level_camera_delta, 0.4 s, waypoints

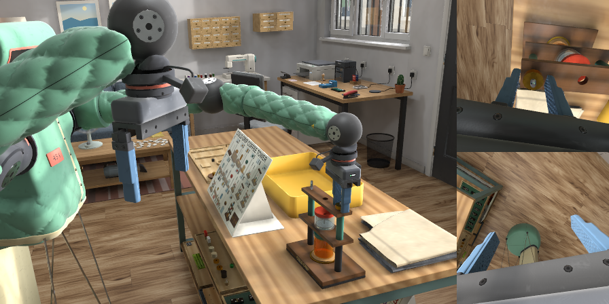R -110 223 564, 0 100 0, -45 0 -89, 110. L 279 509 1031, 0 100 0, -20 0 98, 38. Base. Camera 742, -1 32 95, 100 5 0

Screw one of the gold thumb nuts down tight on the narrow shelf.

R500500500 L500500500500404500500 B500500500
